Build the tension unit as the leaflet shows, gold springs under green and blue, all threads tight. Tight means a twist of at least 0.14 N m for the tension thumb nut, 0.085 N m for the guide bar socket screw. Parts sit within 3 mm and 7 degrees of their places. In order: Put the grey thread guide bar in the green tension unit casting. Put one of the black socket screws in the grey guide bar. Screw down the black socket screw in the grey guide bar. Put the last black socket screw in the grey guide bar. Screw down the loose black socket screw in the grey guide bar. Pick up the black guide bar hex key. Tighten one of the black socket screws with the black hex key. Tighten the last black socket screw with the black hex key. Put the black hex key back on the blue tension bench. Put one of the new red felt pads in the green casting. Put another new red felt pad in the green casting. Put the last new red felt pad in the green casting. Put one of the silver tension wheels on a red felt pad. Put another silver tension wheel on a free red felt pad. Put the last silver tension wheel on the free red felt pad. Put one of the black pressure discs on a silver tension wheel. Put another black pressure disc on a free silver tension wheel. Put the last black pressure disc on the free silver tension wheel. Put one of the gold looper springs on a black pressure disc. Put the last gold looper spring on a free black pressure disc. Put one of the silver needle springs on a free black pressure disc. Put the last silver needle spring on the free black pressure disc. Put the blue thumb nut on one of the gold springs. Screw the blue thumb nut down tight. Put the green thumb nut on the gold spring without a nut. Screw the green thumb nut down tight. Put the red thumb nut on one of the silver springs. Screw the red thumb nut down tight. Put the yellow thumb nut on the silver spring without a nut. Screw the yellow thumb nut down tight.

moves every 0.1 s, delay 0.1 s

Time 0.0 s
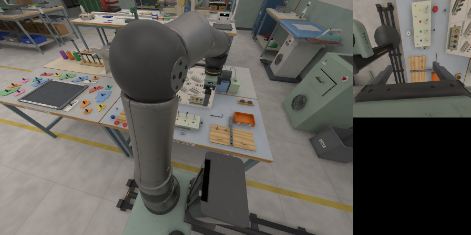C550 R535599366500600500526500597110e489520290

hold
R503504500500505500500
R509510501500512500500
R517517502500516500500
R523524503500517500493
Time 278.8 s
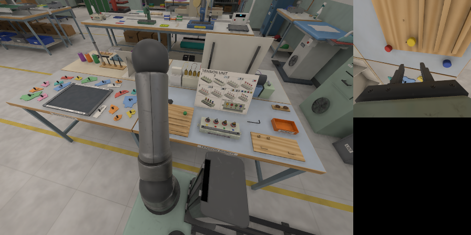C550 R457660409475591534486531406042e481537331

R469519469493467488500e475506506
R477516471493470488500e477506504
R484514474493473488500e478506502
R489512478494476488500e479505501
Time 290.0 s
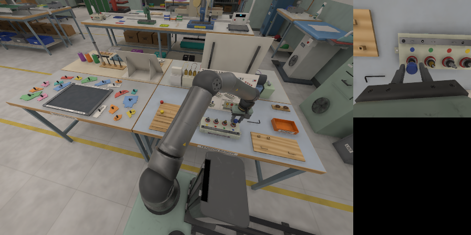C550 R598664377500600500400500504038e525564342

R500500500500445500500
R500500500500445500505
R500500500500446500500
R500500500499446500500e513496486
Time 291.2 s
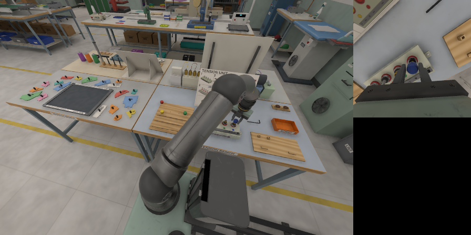C550 R598663377500600500578500437033e539559326

R500500500500445500500e513501486
R500500500500445500500
R500500500500446500500
R500500501500446500500
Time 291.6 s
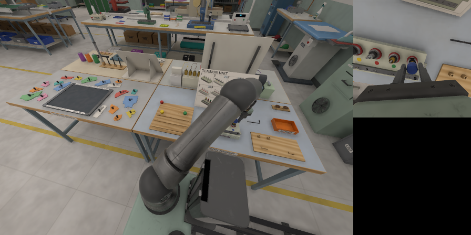C550 R598663377500600500600500505033e544559320

R500500500500446500500e504501495
R500500499500446500500e500500499
R499499501500445500500e499500501
R501499500500445500500e499499501
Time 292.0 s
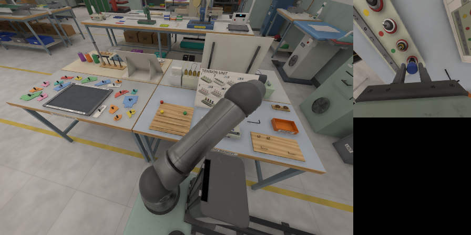C550 R598663377500600500555500583033e546560318

R500500500500446500500e499499500
R500501500500446500500e499500500
R500500500500454500500
R500499500501475500500e500499499
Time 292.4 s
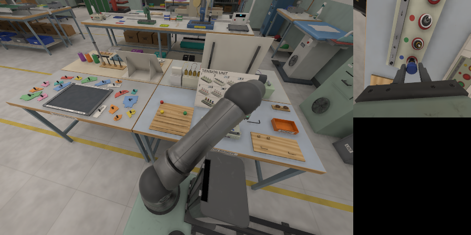C550 R598663377500600500476500597033e546560318

R500500500501493500500
hold
R500500500500500500493
hold
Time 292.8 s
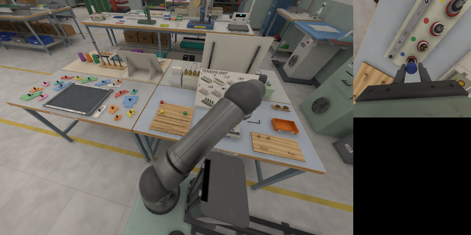C550 R598663377500600500455500589033e546560318

R500500500500500500493
R500500501500500500493
hold
R500500501500500500493
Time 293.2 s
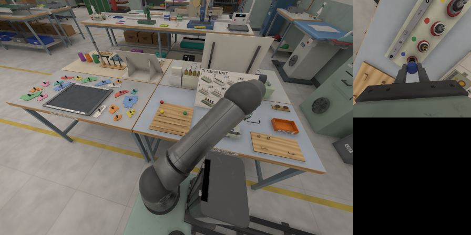C550 R598663377500600500455500589027e546560318

R500500501500509500500
R500500501500530500500
R500500501500548500500
R500500501500554500500
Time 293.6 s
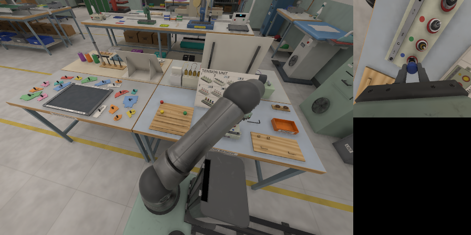C550 R598663377500600500465500594027e545560319

R500500501500555500500
R500500501500555500500
R500500501500555500500
R500500501500555500500
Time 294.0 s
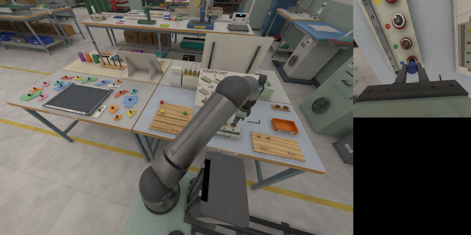C550 R598663377500600500553500585027e540559325

R500500501500555500500
R500500501500555500500
R500501501500555500500
R500501500500555500500
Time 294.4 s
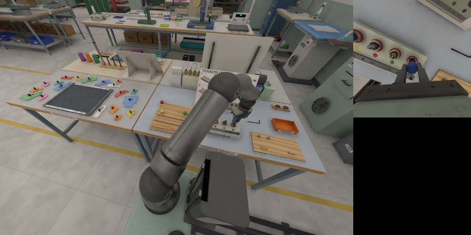C550 R598663377500600500596500528027e535559331

R500501501500555500500
R500501501500555501500
R499501501500555500500
R499501501500555500500
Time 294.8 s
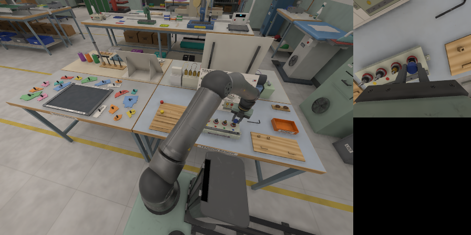C550 R599663377500600500579500439027e530561336

R499501501501555500500
R499501501500554500500
R499501501500554500500
R499501501501555500500
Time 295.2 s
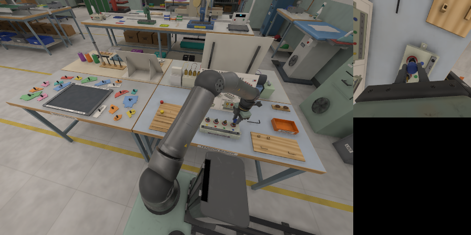C550 R598663377500600500518500402027e526564342

R499501501501555500500
R499501501500555500500
R499501501500554500500
R499501501501554500500
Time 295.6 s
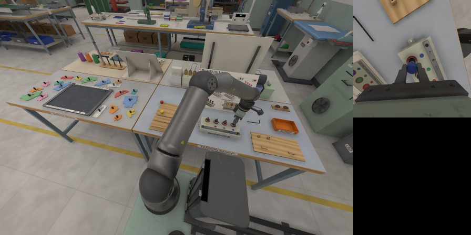C550 R598663377500600500439500421027e522567347

R499501501500555500500
R499501501500555500500
R500501501500554500500
R500501501500555500500
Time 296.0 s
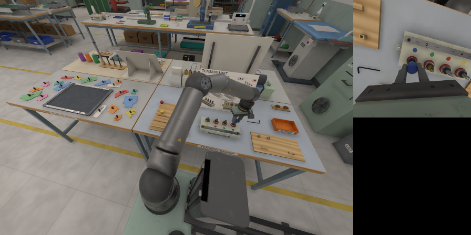C550 R598663377500600500400500502027e518572351

R500501501500546500500
R500501501500525500500
hold
hold
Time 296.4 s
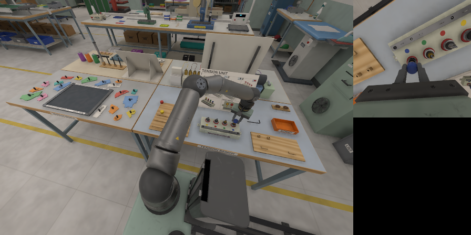C550 R598663377500600500420500560027e516575354

R500501501500499500515
R500501501500499500506
hold
hold
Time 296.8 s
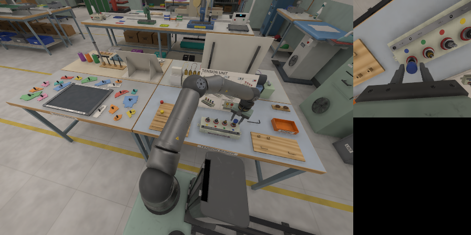C550 R598663377500600500421500561041e516575354

R500500500500499500500
R500500500500482500500
R500500500500459500500
R500499499500448500500
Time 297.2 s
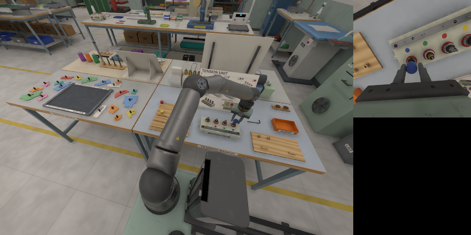C550 R598664377500600500410500543033e517575353

R500499499500446500500
R500500500501445500500
R500500500500445500500
R500500500500445500500
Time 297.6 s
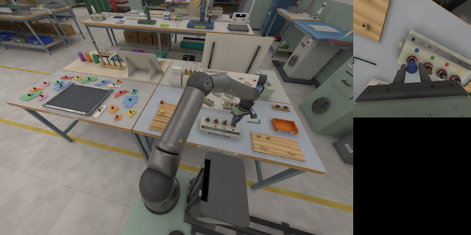C550 R598664377500600500407500463033e520570349

R500500500500445500500
R500500499500446500500
R500499500500446500500
R500499500500446500500
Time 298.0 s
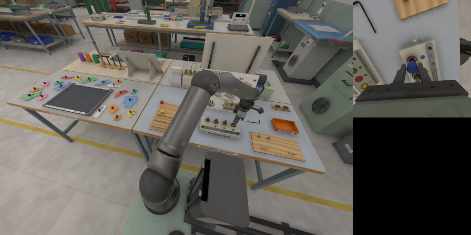C550 R598663377500600500465500406033e523565344

R500500500500446500500
R500500500500445500500
R500500500500445500500
R500499500500446500500
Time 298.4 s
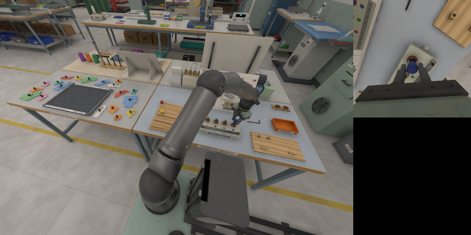C550 R598663377500600500536500407033e528562339

R500500500500446500500
R500500500500445500500
R500500500500446500500
R500500500500446500500
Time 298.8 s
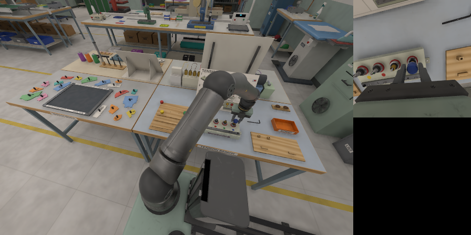C550 R598663377500600500597500474033e532560334

R500500500500445500500
R500500500500445500500
R500500500500446500500
R500500500500446500500
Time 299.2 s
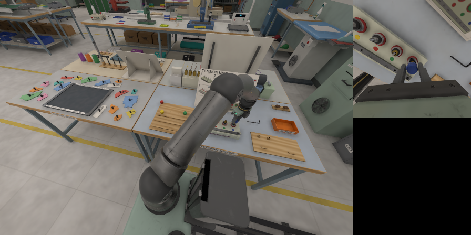C550 R598663377500600500584500554033e537559328

R500500500500446500500
R500500500500446500500
R500500500500446500500
R500500500500445500500
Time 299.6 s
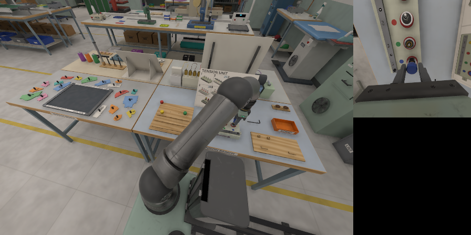C550 R598663377500600500517500599033e542559323

R500500500501447500500
R500500500501464500500
R500500500500486500500
R500500500
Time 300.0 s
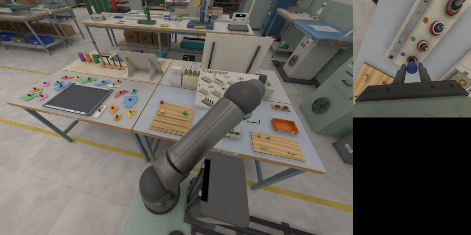C550 R598663377500600500455500589033e546560318

R501500500500501500493
hold
R500500501500500500493
hold
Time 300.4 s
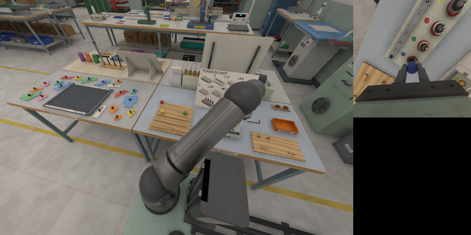C550 R598663377500600500455500589027e546560318

R500500501500502500493
R500500501500519500500
R500500501500540500500
R500500501500552500500
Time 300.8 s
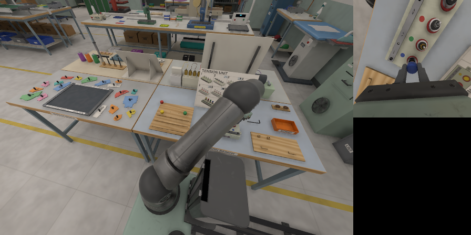C550 R598663377500600500474500597027e545560319

R500500501500555500500
R500500501500555500500
R499500501500555500500
R499500501500555500500
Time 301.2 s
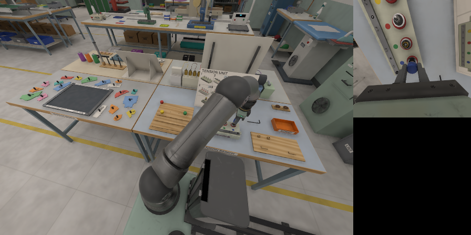C550 R598663377500600500553500585027e540559324

R500500501500555500500
R500500501500555500500
R500500501500555500500
R500500501500554500500
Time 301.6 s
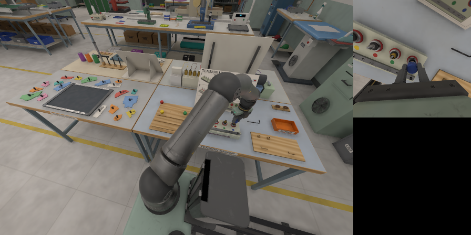C550 R598663377500600500596500527027e536559330

R500500501500554500500
R500500501500555500500
R500500501500555500500
R500500501500555500500
